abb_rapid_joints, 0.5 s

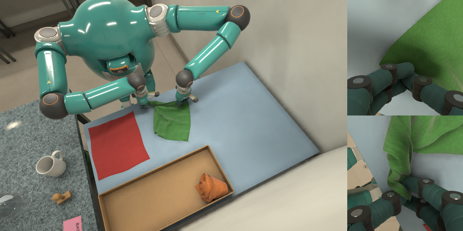R joints 113 25 -87 110 -85 77 -62, 295 67 29, -15 -3 -99, 97 -18 -14, 0, tips 0 -2 146, 12 5 147, -12 3 148. L joints 107 88 -98 133 -86 70 10, 336 262 33, -16 0 -99, 55 -83 -9, 0, tips 0 5 144, 12 2 144, -12 -4 146. Torso joints 404. Base. Camera 804 137 833, -44 7 -89, 25 97 -5
T_ROB_R: MoveAbsJ [113.1,24.8,-86.7,110.5,-85.2,76.9,-61.5], vmax, fine, tool0;
T_ROB_R: g_MoveTo 0.0;
T_ROB_R: Set_thumb [0.0,-2.3,145.6];
T_ROB_R: Set_index [11.5,4.8,147.1];
T_ROB_R: Set_middle [-11.5,3.0,148.0];
T_ROB_L: MoveAbsJ [106.7,87.9,-97.6,133.4,-86.3,70.3,9.9], vmax, fine, tool0;
T_ROB_L: g_MoveTo 0.0;
T_ROB_L: Set_thumb [0.0,5.1,144.3];
T_ROB_L: Set_index [11.5,1.5,144.0];
T_ROB_L: Set_middle [-11.5,-4.4,146.2];
Set_torso [403.9];
Set_base [0.0,0.0,0.0];

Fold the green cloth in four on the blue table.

T_ROB_R: MoveAbsJ [113.4,25.0,-87.3,110.7,-84.3,76.0,-61.2], vmax, fine, tool0;
T_ROB_R: Set_thumb [0.0,15.4,135.8];
T_ROB_R: Set_index [11.5,-9.5,139.7];
T_ROB_R: Set_middle [-11.5,-14.3,138.8];
T_ROB_L: MoveAbsJ [107.1,87.5,-98.2,133.6,-86.4,70.0,10.3], vmax, fine, tool0;
T_ROB_L: Set_thumb [0.0,-10.0,135.9];
T_ROB_L: Set_index [11.5,9.9,139.6];
T_ROB_L: Set_middle [-11.5,8.6,139.5];
Set_base [-0.1,0.1,0.0];
